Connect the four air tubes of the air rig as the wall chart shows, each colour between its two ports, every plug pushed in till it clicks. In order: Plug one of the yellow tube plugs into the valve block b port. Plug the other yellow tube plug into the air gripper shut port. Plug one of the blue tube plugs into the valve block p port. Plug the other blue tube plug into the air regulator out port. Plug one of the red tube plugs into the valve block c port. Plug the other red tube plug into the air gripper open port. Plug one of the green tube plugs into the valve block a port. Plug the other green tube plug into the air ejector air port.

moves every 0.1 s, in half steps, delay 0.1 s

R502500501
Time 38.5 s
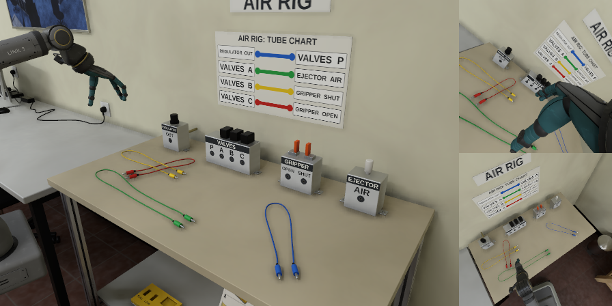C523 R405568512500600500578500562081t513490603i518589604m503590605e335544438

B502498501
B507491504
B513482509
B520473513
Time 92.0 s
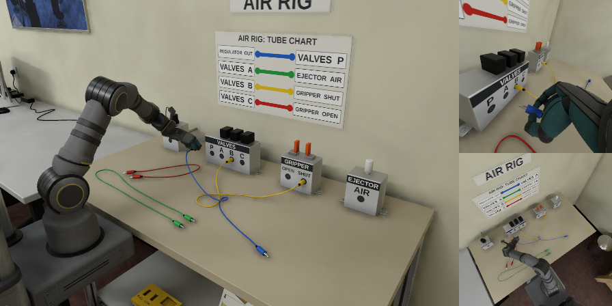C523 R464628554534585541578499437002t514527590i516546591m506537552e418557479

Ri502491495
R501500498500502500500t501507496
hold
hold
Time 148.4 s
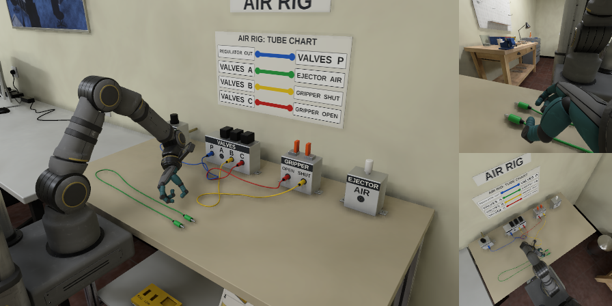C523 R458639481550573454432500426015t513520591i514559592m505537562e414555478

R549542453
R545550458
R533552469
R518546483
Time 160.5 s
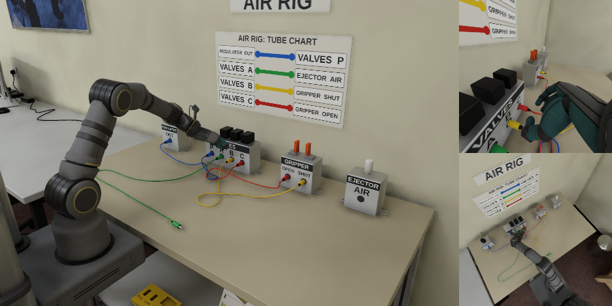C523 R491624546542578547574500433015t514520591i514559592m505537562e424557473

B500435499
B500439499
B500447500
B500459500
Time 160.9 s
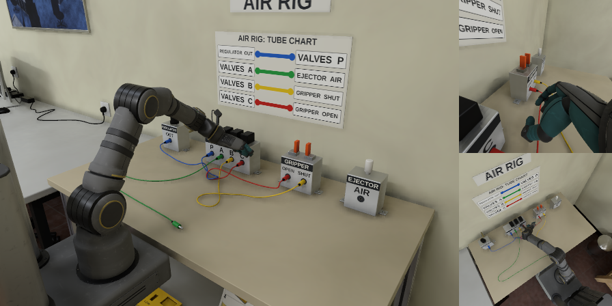C523 R512624529542578547574500433015t514520591i514559592m505537562e444557457

B500473500
B500488499
hold
hold
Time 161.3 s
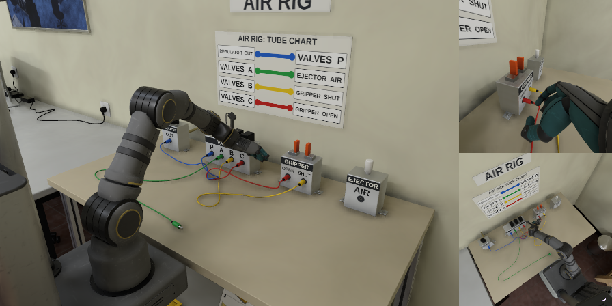C523 R522624522542578547574500433015t514520591i514559592m505537562e454557450

hold
hold
R478500484500510500500
R450502467500520500500
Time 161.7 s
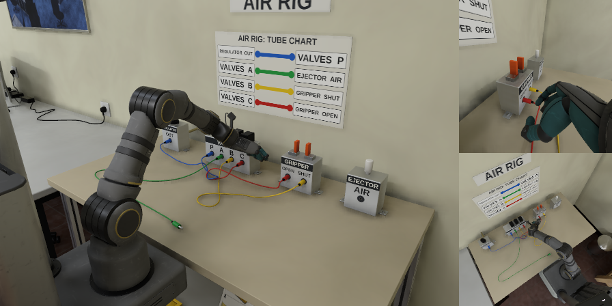C523 R521624522542578547574500433015t514520591i514559592m505537562e454557450

R415502445501538498500
R394504432501554498500
R383504425501566498500
R385504427501572498500
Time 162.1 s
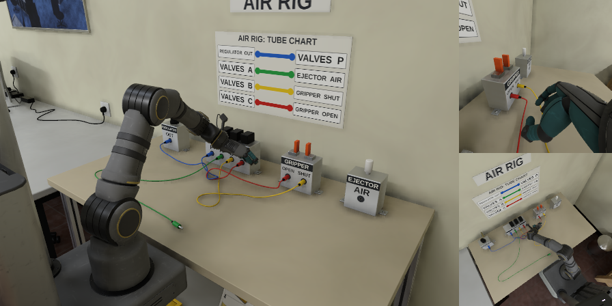C523 R514624517547577542566500425015t514520591i514559592m505537562e450555449

R388504430501576498500
R395504435499576497500
R398504438499578497500
R402504439499578497500
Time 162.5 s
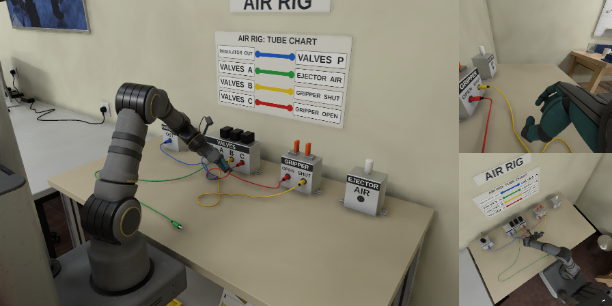C523 R494625504562576519529501404015t514520591i514559592m505537562e445555450

R404504440499578497500
R404504438499578497500
R403504437497576497500
R401506437496576499500
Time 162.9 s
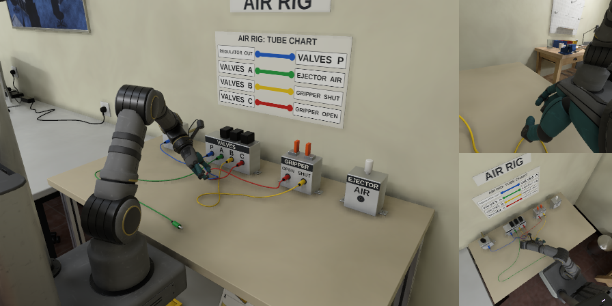C523 R479625493566575493489501401015t514520591i514559592m505537562e444557453

R406510438496570499500
R411516442498564499500
R420528447498556499500e536504493
R426546449498552499500e573518494
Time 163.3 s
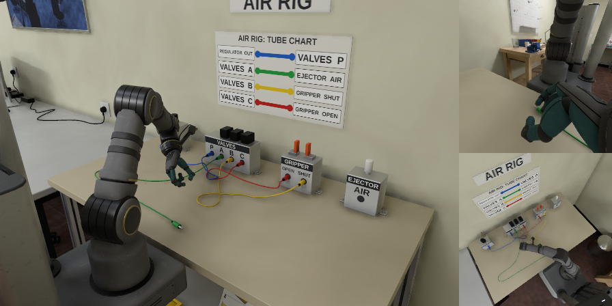C523 R464627483560574469453500412015t514520591i514559592m505537562e443556454

R437558455498544499500e594528496
R449560463500534500500e578530500
R460550473499522502500e551524504
R476532484e527516502
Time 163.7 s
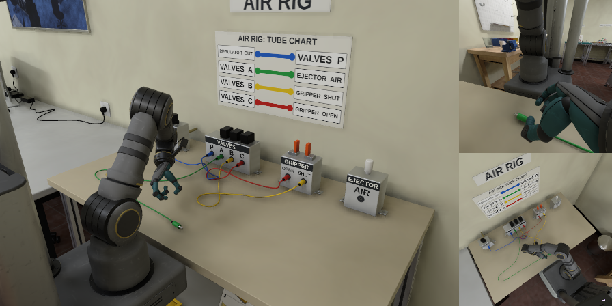C523 R453634475551573454433500426015t514520591i514559592m505537562e454559453

hold
hold
hold
hold
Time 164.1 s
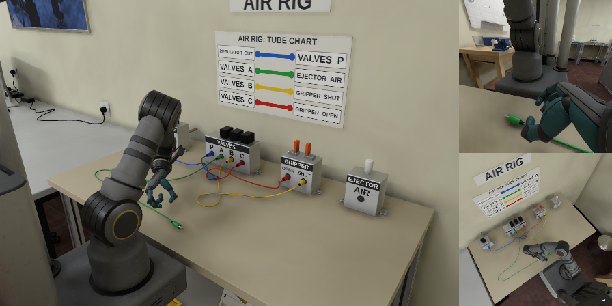C523 R450639473548573452429500429015t514520591i514559592m505537562e457561453

R512510489
R524520476
R540534460
R547542452
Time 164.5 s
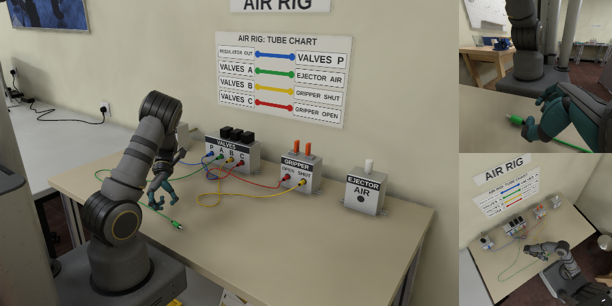C523 R452640471548573452429499429015t514520591i514559592m505537562e458561453

R543550457
R531552468
R518546483
R509534492
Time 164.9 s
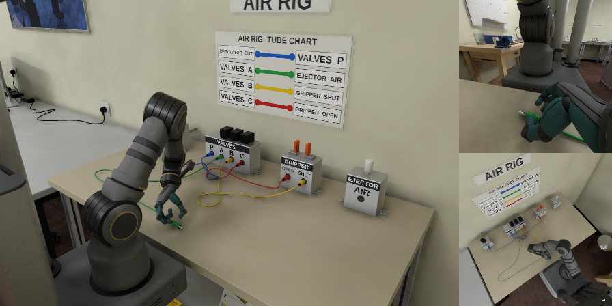C523 R458648465548573451429499429015t514520591i514559592m505537562e460562452

R503520497
hold
hold
Rt500502500i500497500
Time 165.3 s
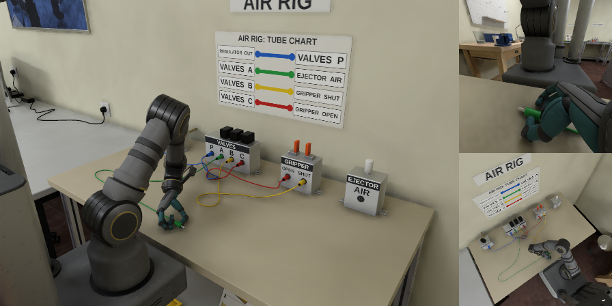C523 R458651464548573452429500429015t514520591i514559592m505537562e462564453

Rt500505500i500495500
hold
Rt500500499i501495500
Rt500497499i501495500
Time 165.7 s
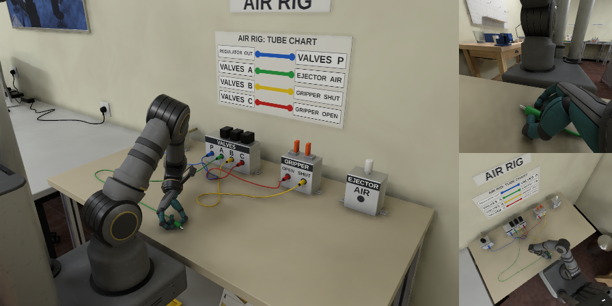C523 R458652464548573452429500429010t515523591i514555592m505537562e462564453

Ri501495500
Ri501495500
Ri500495500
Ri500495500
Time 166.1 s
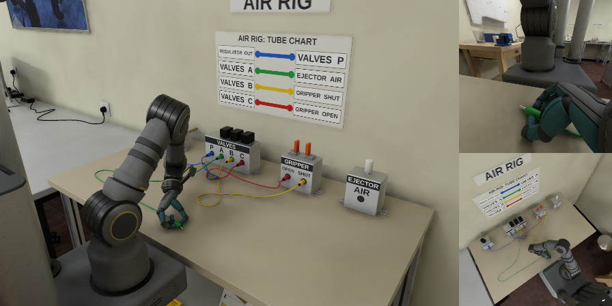C523 R458652464548573452429500429010t514521590i516549592m505537562e462564453

Ri500495500
Rt500504499i501497498
Rt501513496i502490493m500500498
Rt502521492i504484487m500500497
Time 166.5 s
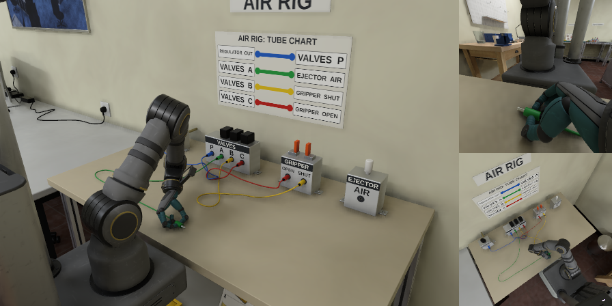C523 R458652464548573452429500429007t514521590i516545592m505537562e462564453

Rt502521490i504482485
Rt503522488i505479483m500500497
Rt503522487
Rt503521487m500500497
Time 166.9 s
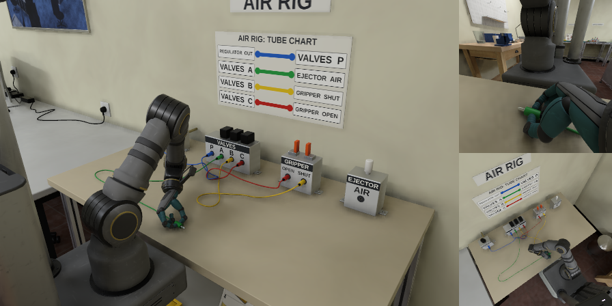C523 R459651465548573452429500429004t514525591i516545592m506537558e462564453

Ri506478481
hold
Rm500500498
hold
R509494499
R520478498m500500498
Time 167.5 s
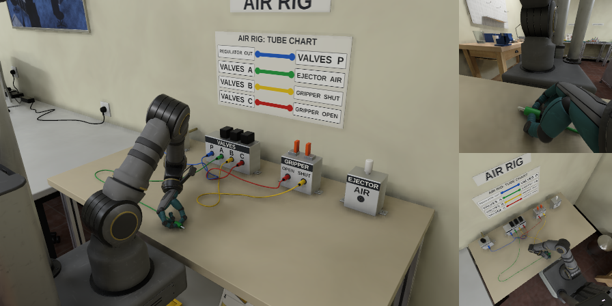C523 R458651465548573452429500429003t514526591i515546593m506537555e462564453

R539456498500496500500
R554434496500490500500
R570424497500482500500
R585422496500474500500
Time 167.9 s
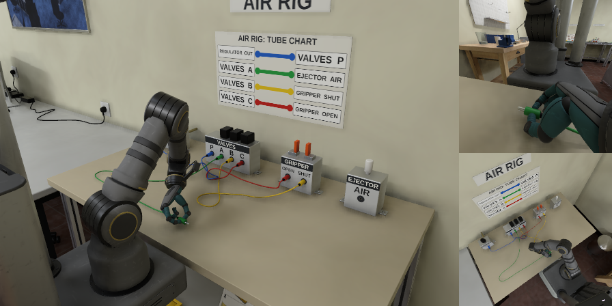C523 R463646464549573453430500428003t514526591i515546593m506537553e461561450

R602432495500466500500
R621448495501458498500
R637466493499450497500
R649482495499444497500
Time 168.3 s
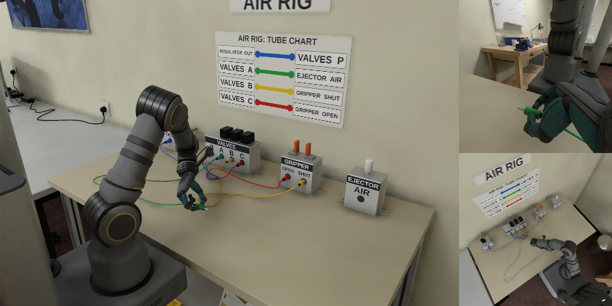C523 R478635464555574461443500418003t514526591i515546593m506537553e459556443

R656492493499438497500
R657498494500434500500
R658500492500430500500
R658500492500428500500
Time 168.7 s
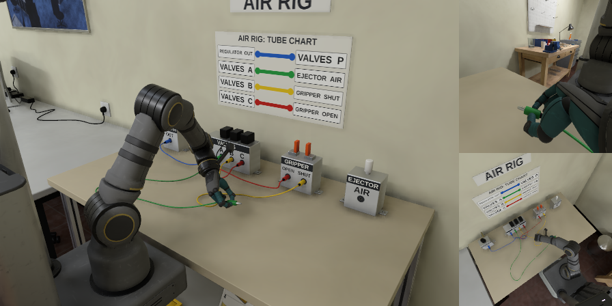C523 R501633464565573480470500405003t515526591i515546593m506537553e460554439

R658500492501426498500
R660498492501426498500e512490457
R660500492501426498500
R661500491501428498500
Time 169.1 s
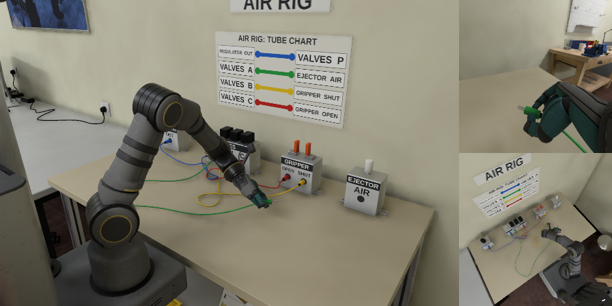C523 R526633464568573505507500400003t515526591i515546593m506537553e461553433

R661502491500428500500
R660500492500432500500
R662500493500436500500
R662500493503440499500
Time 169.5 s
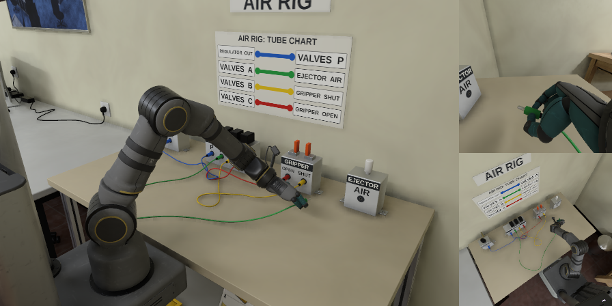C523 R551633464561574529543500410003t515526591i515546593m506537553e466554428

R656506498503446499500
R643514506503452499500
R618526519501462498500
R589538531501472498500
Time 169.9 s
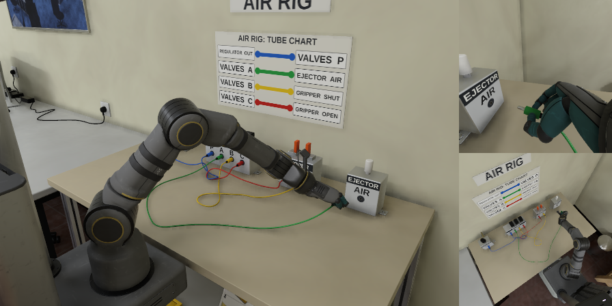C523 R575634464550574546568500427003t515526591i515546593m506537553e476560424

R562542537
R541542536
R524532529503496499500
R513520517
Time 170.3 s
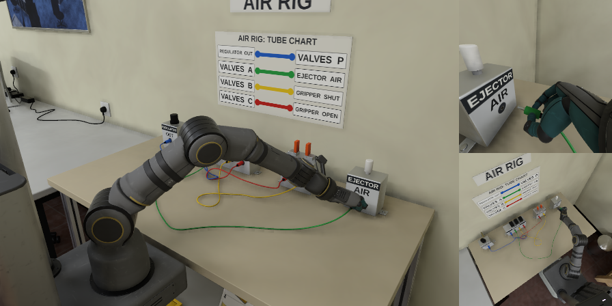C523 R587640469544574551576500435003t515526591i515546593m506537553e485570425

hold
hold
hold
hold
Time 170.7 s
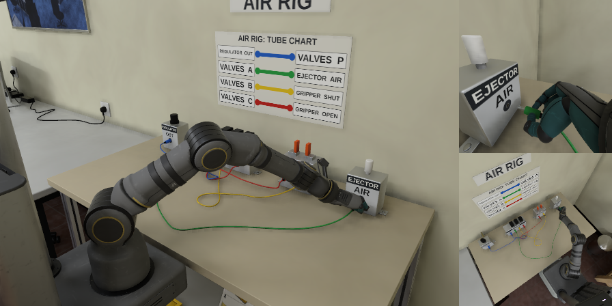C523 R588642471544573552577500436003t515526591i515546593m506537553e487573427

R504498508494502506500
R508498515486502510500
R510498520486502512500
R512500521486502510500
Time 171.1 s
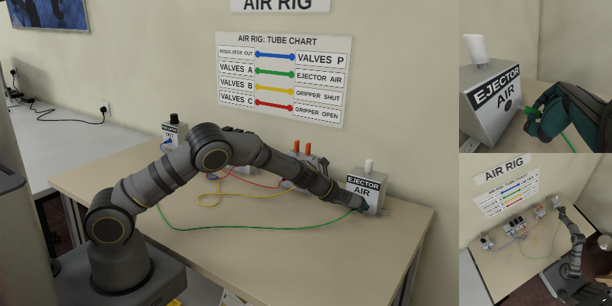C523 R589642472543575550576500435003t515526591i515546593m506537553e487574427

R511498518
R510500516
R509498511499500502500
R507500511
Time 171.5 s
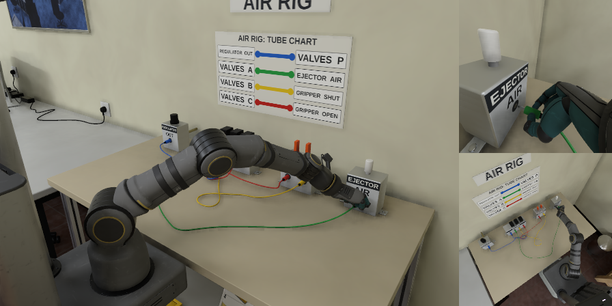C523 R591642474540580545576499435003t515526591i515546593m506537553e489578429

R507498511
R506500513
R508500513
R508500513
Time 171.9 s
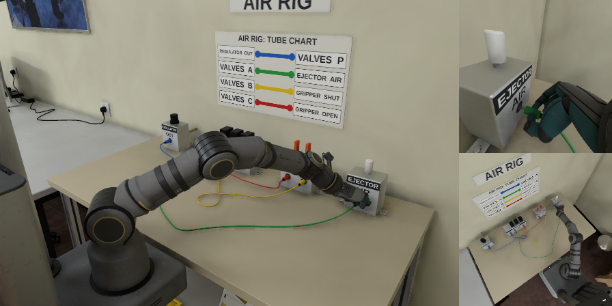C523 R591642476539580545576500435003t515526591i515546593m506537553e490580430

R510500516
R509500518
R510500520
R512502521
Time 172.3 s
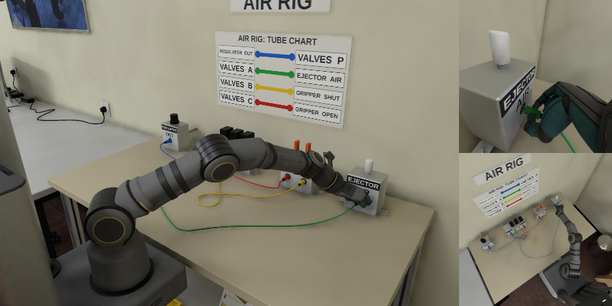C523 R592642477539580545576500435003t514526591i515546593m506537553e490582431

R512502523
R512504523
R508502520
hold
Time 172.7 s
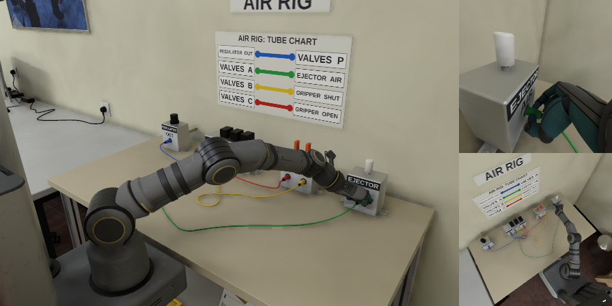C523 R594642478540580545575500434003t513526591i515546593m506537553e491584432

R508502520
hold
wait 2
R504502508
R501500498
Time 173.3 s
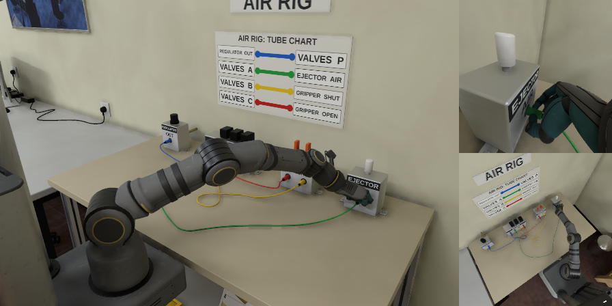C523 R594642479540580545575500434003t512527590i515547593m506537553e491585432

R497500495
R496500492
hold
hold
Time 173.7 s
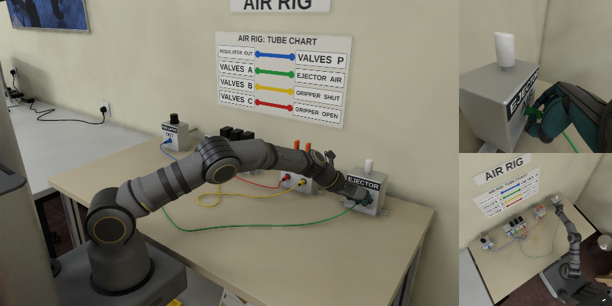C523 R594642478539580546576500435003t513526591i515546593m506537553e491583431

R500500500
R503500503t502517492i504482487
Rt500506497i501493496
R503500503t500499500i500501500
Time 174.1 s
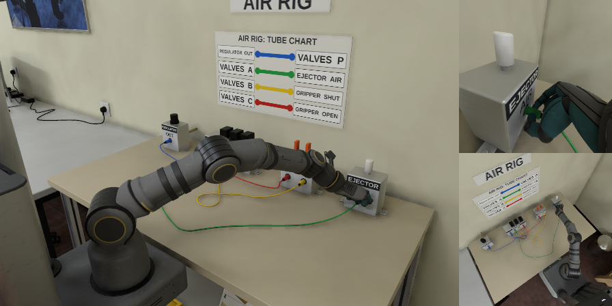C523 R593642478539580546576500435003t514526591i515546593m506537553e491583431

hold
Rt501498500i500502500
Rt501497500i500502500
Rt500494499i499507499m500500501
Rt500490499i499512498m500499505
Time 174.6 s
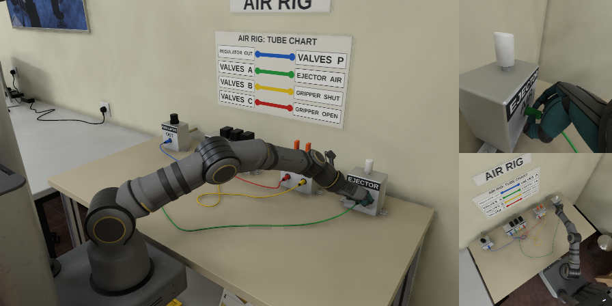C523 R594642478539580546576500435007t514524591i515549593m506537553e491584431

Rt500494500i499509499m500499506
Rt500499500m500499506
R500498500t500504500i500501500m500500505
R497496501
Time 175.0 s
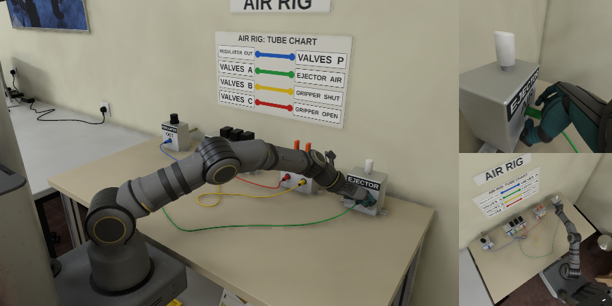C523 R594642478539580546576500435019t514516591i514559592m506536559e491584432

R494492500
R492480499m499501502
R490468493
R486448485
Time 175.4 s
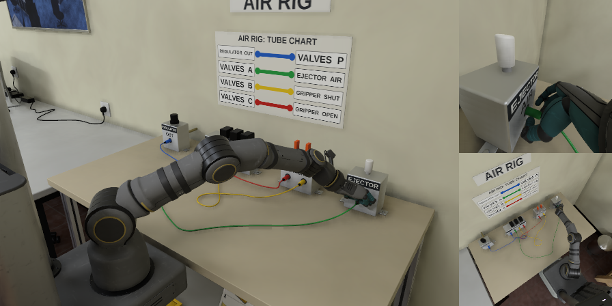C523 R593641479539580546576500435015t514520590i514559592m505536562e491583431

R481434475
R467422460
R455418444m500500499
R443416429
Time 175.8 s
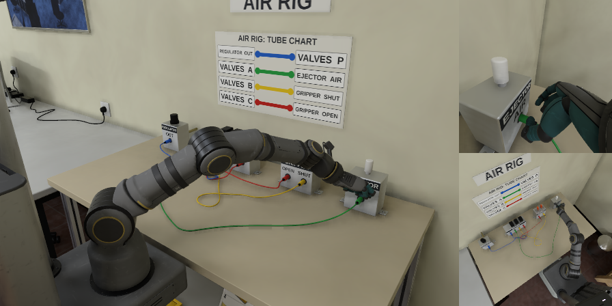C523 R590632475540580546576500435015t514520590i514559592m505537563e488575428

R435416420
R432418417
R432420417
R440430426
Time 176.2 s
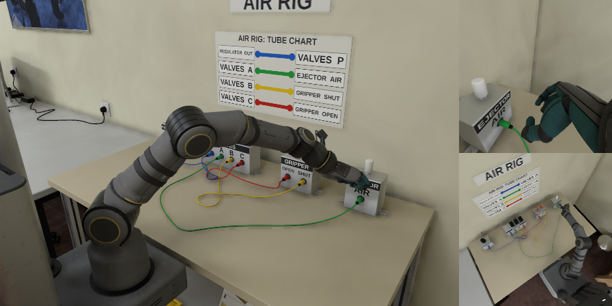C523 R581619464540579546576500435015t514520590i514559592m505537562e477561419

R449442437
R467462458
hold
hold
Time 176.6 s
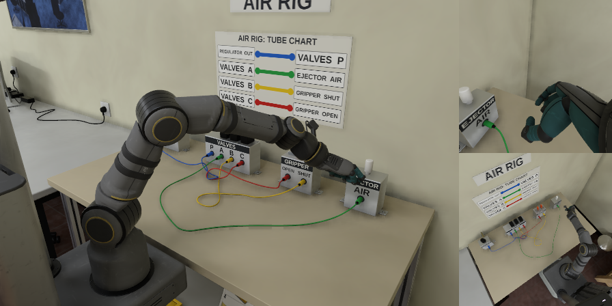C523 R573610454540579546576500435016t514520590i514559592m505537562e465552414

hold
hold
hold
hold
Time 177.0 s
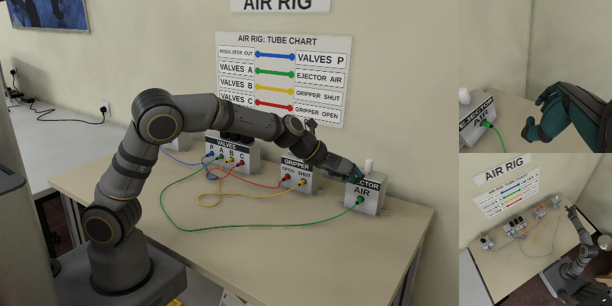C523 R572608452539580546576500435016t514520590i514559592m505537562e464551414

hold
hold
hold
hold
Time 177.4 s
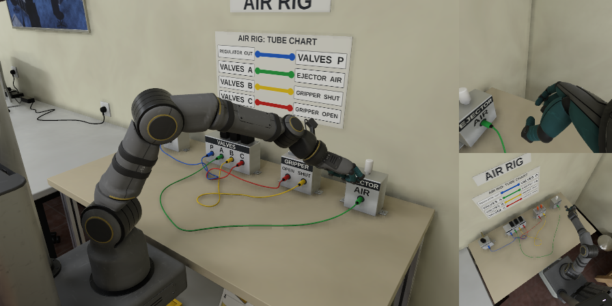C523 R572608452539580546576500435016t514520590i514559592m505537562e464551414

hold
hold
hold
hold
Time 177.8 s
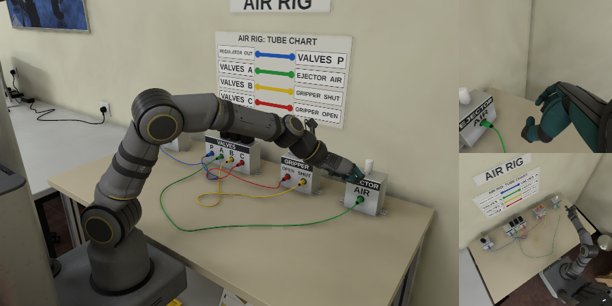C523 R572608452539580546576500435016t514520590i514559592m505537562e464551414

done
